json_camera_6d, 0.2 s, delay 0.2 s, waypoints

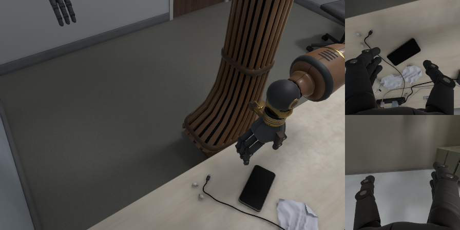R -414 -383 1001, 0 67 74, 54 62 -56, 126, tips 0 -75 145, 23 74 147, 0 74 147, -23 74 147. L 267 108 829, 0 67 74, 95 -23 21, 96, tips 0 58 145, 23 -56 147, 0 -56 147, -23 -56 147. Camera 849, 0 -67 -74
{"right": {"position": [-0.414, -0.383, 1.001], "rotation": [0.839, -0.403, 0.366, 0.545, 0.622, -0.563], "gripper": 0.126, "thumb": [0.000, -0.075, 0.145], "index": [0.023, 0.074, 0.147], "middle": [0.000, 0.074, 0.147], "ring": [-0.023, 0.074, 0.147]}, "left": {"position": [0.267, 0.108, 0.829], "rotation": [-0.305, -0.707, 0.638, 0.952, -0.226, 0.206], "gripper": 0.096, "thumb": [0.000, 0.058, 0.145], "index": [0.023, -0.056, 0.147], "middle": [0.000, -0.056, 0.147], "ring": [-0.023, -0.056, 0.147]}}

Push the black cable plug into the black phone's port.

{"right": {"position": [-0.414, -0.383, 1.001], "rotation": [0.839, -0.403, 0.366, 0.545, 0.622, -0.563], "gripper": 0.126, "thumb": [0.000, -0.075, 0.145], "index": [0.023, 0.074, 0.147], "middle": [0.000, 0.074, 0.147], "ring": [-0.023, 0.074, 0.147]}, "left": {"position": [0.285, 0.143, 0.849], "rotation": [0.160, -0.734, 0.660, 0.987, 0.119, -0.106], "gripper": 0.096, "thumb": [0.000, 0.057, 0.145], "index": [0.023, -0.056, 0.147], "middle": [0.000, -0.056, 0.147], "ring": [-0.023, -0.056, 0.147]}}
